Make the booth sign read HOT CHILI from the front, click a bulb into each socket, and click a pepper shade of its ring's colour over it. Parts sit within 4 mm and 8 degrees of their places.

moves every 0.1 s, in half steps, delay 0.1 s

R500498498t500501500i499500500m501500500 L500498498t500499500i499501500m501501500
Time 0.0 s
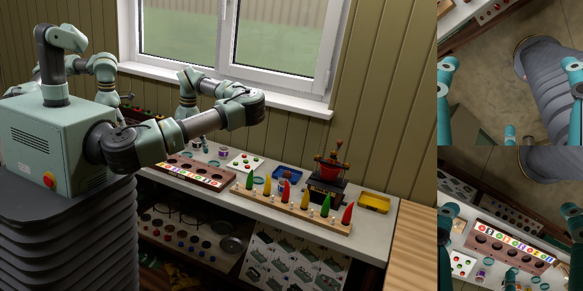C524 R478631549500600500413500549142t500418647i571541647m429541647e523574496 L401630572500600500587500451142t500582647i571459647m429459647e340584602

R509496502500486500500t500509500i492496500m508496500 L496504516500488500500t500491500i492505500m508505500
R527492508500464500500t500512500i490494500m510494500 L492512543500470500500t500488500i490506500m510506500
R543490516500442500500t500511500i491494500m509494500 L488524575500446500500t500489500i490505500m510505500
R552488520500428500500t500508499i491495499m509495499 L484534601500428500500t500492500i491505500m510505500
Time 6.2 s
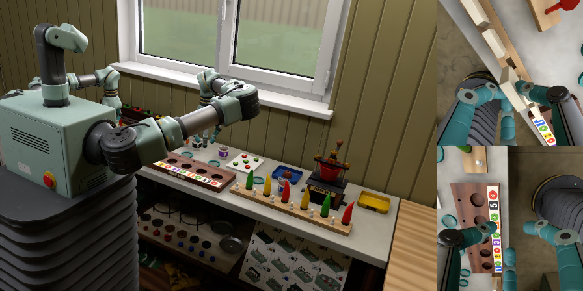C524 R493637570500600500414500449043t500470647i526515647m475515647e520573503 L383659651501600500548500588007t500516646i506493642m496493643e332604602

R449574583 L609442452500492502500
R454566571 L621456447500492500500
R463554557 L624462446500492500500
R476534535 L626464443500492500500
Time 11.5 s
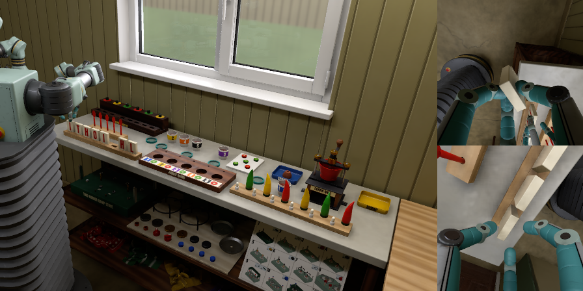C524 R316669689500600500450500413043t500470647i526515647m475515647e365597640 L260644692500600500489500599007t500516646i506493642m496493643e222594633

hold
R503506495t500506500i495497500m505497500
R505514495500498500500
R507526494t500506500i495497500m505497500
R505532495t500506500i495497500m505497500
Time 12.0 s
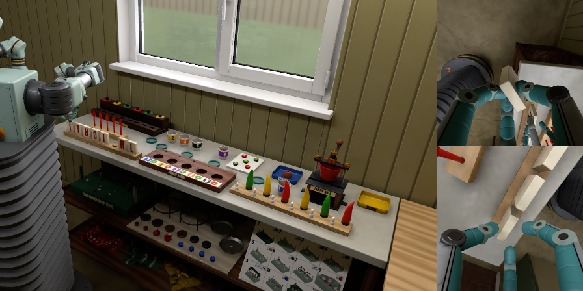C524 R316671689500600500451500413034t500476647i522512647m478513647e365598640 L260644692500600500489500599007t500516646i506493642m496493643e222594633

R503532495t500506500i495497500m505497500
R501528496t500506500i495497500m505497500
R501518498t500506500i495497500m505497500
R503512497t500501500i495497500m505497500
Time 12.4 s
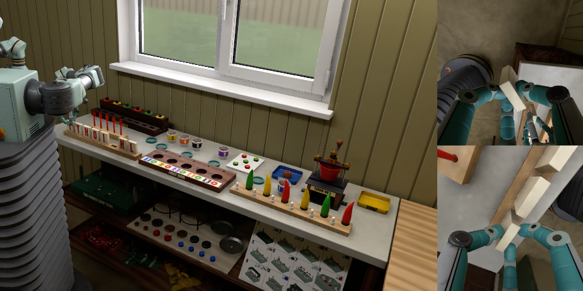C524 R316676689500600500451500413022t500482647i516510647m484510647e365601640 L260644692500600500489500599007t500516646i506493642m496493643e222594633

Rt500500499i495496499m500499499
Ri494496499
Ri495496499
Ri497497499
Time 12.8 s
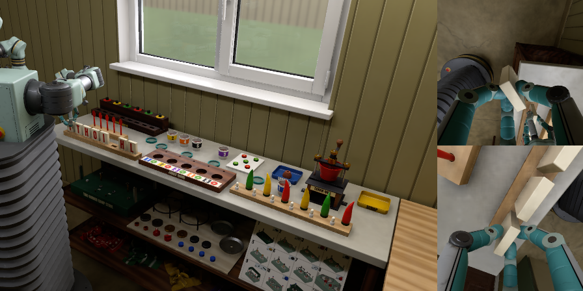C524 R316677689500600500451500413018t500481647i511508647m485509646e365602640 L260644692500600500489500599007t500516646i506493642m496493643e222594633

R501498496t500515493i485490489m516490491
R501494496t500528484i471482475m531482477 L505498495
R501470496t500536475i465477462m537478465 L519498487500502500500
R503436497i471477468m529480471 L541498475
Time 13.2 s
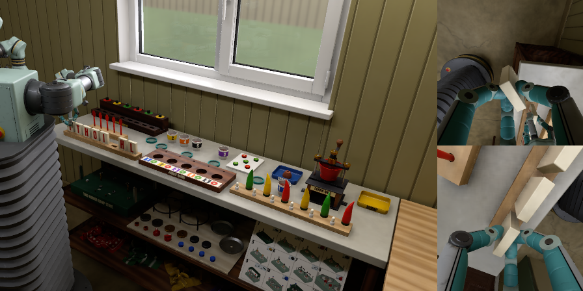C524 R316677689500600500451500413007t500482646i504506643m493506643e365602640 L261644692500600500489500599007t500516646i506493642m496493643e222595633

R515400500500494500500t500534476i469478466m531480469 L566498460502504501500
R528378503500486500500 L583498452502504501500
R548368509500476500500t500533477 L583498452502506501500
R563368513500470502500m530479469 L570498459
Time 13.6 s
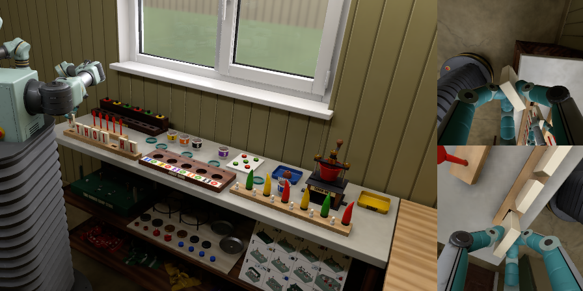C524 R318663690500600500455500411006t500484645i504507643m494507643e368591639 L270644686499600501491499600007t500516646i506493642m496493643e225596634

R574372516500464500500 L546498472
R576376516500462500500
R569390513500464500500
R556408510500470500500
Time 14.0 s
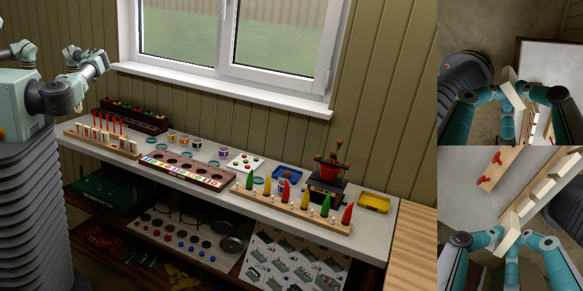C524 R329644693500600500472500404006t500483646i503507643m494507643e375578637 L277644683499600501492499600007t500516646i506493642m496493643e227596634

R536438505
R521466501500490500500
hold
hold
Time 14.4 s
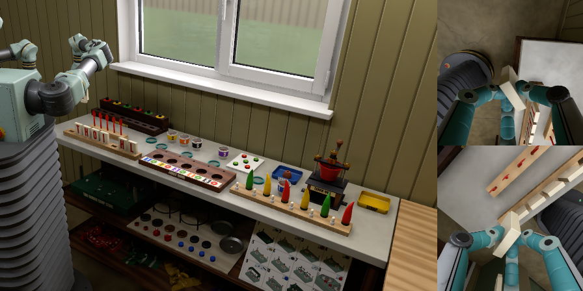C524 R335634694500600500483500402006t500483646i503507643m494507643e377574636 L277644682499600501492499600007t500516646i506493642m496493643e227596634

hold
hold
B502501497
B507504488
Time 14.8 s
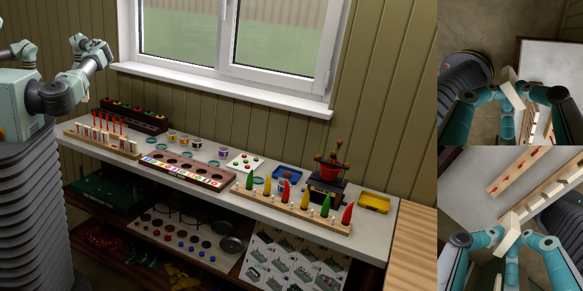C524 R336634694500600500483500402006t500483646i503507643m494507643e377574636 L278644683499600501493499600007t500516646i506493642m496493643e227596635

B516509475
B525515460
B534519448
B540522438
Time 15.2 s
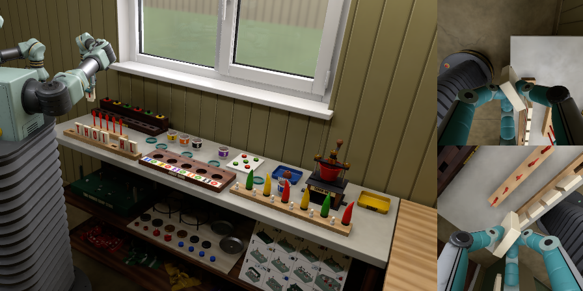C524 R347634699500600500473500404006t500484646i503507643m494507643e381574638 L288644694499600501503499600007t500516646i506493642m496493643e232596652

B545524431
B549526425
B551527422
B550526422
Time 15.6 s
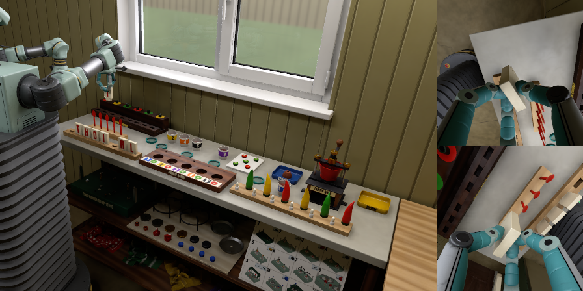C524 R369634709500600500453500412006t500484646i503507643m494507643e391574641 L310644716500600501523499597007t500516646i506493642m496493643e247596685

B548525425
B545524430
R502496493 B540522437
B534518447
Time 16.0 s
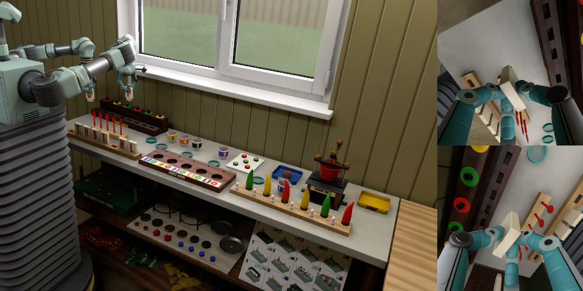C524 R393634713500600500437500423006t500484646i503507643m494507643e401574641 L337644731500600501542499591007t500516646i506493642m496493643e269596714

B526514460
B517510473
B508505487
hold
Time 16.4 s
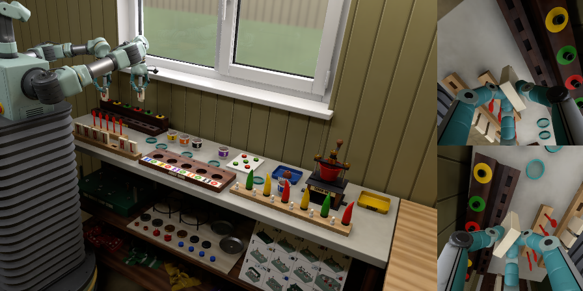C524 R404634714500600500430500428006t500484646i503507643m494507643e405573641 L349644736500600501550499587007t500516646i506493642m496493643e280596725

hold
hold
hold
hold
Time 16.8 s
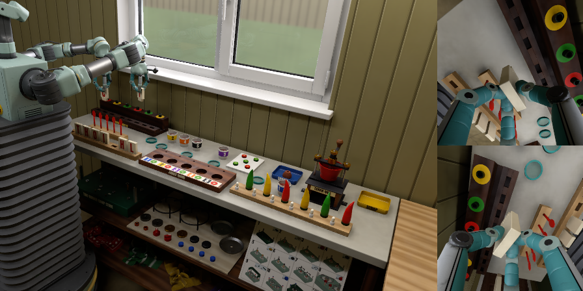C524 R403634712500600500430500428006t500484646i503507643m494507643e405574641 L349644735500600501550499587007t500516646i506493642m496493643e280596724

hold
hold
hold
R510520491500494500500 L516510498
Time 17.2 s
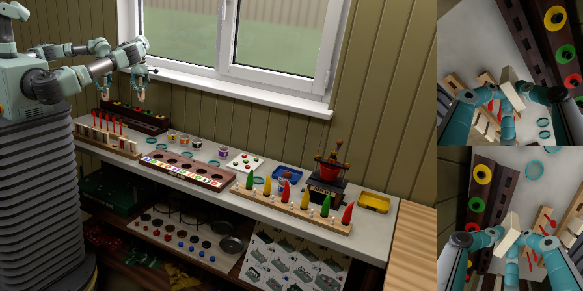C524 R403634713500600500430500428006t500484646i503507643m494507643e405574642 L349644736500600501550499587007t500516646i506493642m496493643e280596725

R526550487500488500500 L538528503500502500500
R544584485500480500500 L566552506
R557606481502476500500 L585566509500504500500
R563618480502474500500 L593576509502504500500
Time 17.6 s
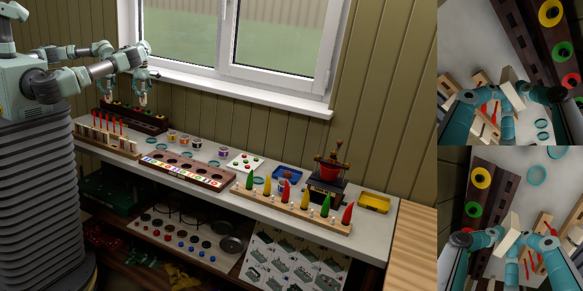C524 R409644712500600500437500423006t500484646i503507643m494507643e408580641 L357651737500600501551500586007t500516646i506493642m496493643e288599722

R562618478502474500500 L593576507
R549606481502478500500 L571574505
R533588485502484500500 L548564502502502500500
R516558490502490500500 L523544500
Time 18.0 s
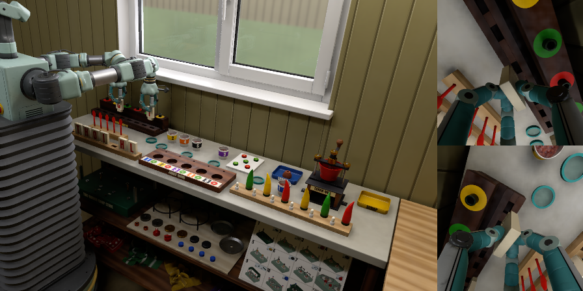C524 R418662709500600501447500415006t500484646i503507643m494507643e412591639 L370663739499600501552499585007t500516646i506493642m496493643e302605714

R505530495 L508522500
hold
L498500499501500498500
hold
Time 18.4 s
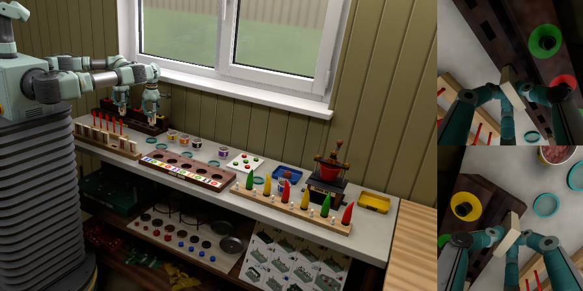C524 R419666709500600501449501414006t500484646i503507643m494507643e412594638 L371666739500600502552499585007t500516646i506493642m496493643e305607713

hold
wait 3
R495496497 L495496497
L493496498
hold
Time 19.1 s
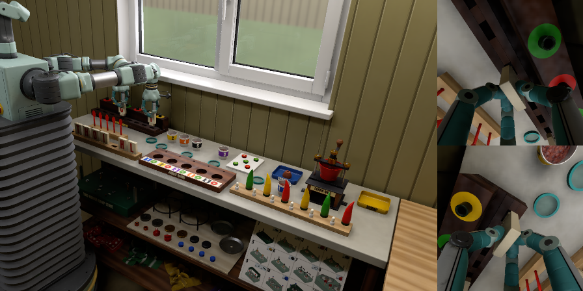C524 R419666709500600501449501414006t500484646i503507643m494507643e412594638 L371666739500600502552498585007t500516646i506493642m496493643e304607713

hold
R497496497
L497496497
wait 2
R498500499500498500500 L496500499498500500500
R498506500 L494506501
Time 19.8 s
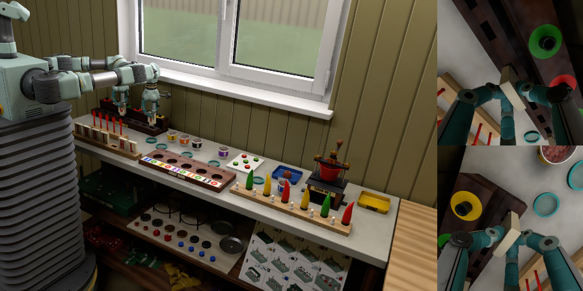C524 R418666709500600501449501414006t500484646i503507643m494507643e412594638 L371666739500600502552498585007t500516646i506493642m496493643e304607713

R496512501 L494512501498498499500
R496516499500498500500 L496518501
R498520499 L498520499
R497522497 L498522499500500500500
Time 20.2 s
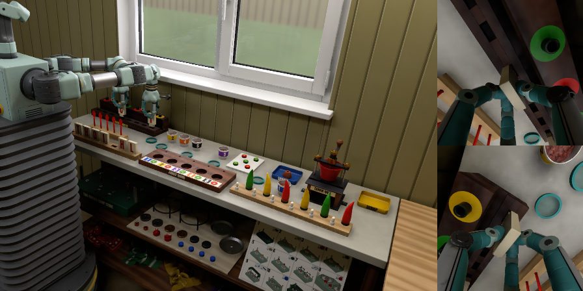C524 R418669709500600501450501414006t500484646i503507643m494507643e411595639 L371669740501600501552499586007t500516646i506493642m496493643e304608713

R497524497 L497524497
R497522497 L495522497
R497518497 L495518497
L497510497
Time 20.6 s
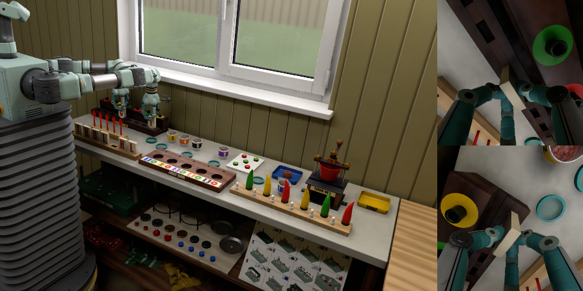C524 R419673709500600501450501414006t500484646i503507643m494507643e411598640 L371673740500600501552499585007t500516646i506493642m496493643e304611712

R497504497 L497504497
R497500497 L497500497
hold
hold
Rt500526484i475482476m524483478 L497496497t500473483i477517479m525518476
